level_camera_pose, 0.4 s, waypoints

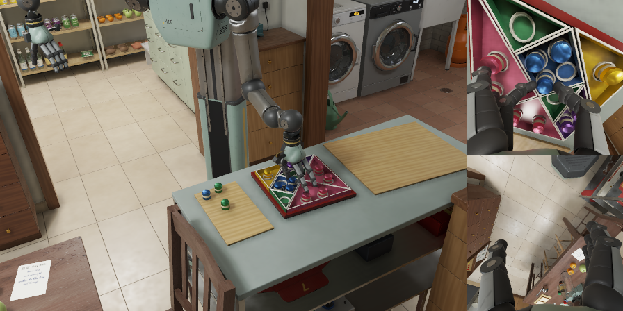R -735 564 1583, 0 100 0, 87 0 -49, 126, tips 0 -75 145, 23 74 147, 0 74 147, -23 74 147. L 163 947 1309, 3 100 -3, -64 4 77, 26, tips 0 23 145, 23 -89 140, 0 -21 147, -23 -87 141. Base. Camera 1817, -3 54 84, 100 6 0
R316641646500600500587500451126t500500500i500500500m500500500r500500500 L541737577503600497436504577026t500500500i500500500m500500500r500500500 B500500500

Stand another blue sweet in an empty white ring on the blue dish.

L541736577503600497436505577030t500503500m500497500r500500499
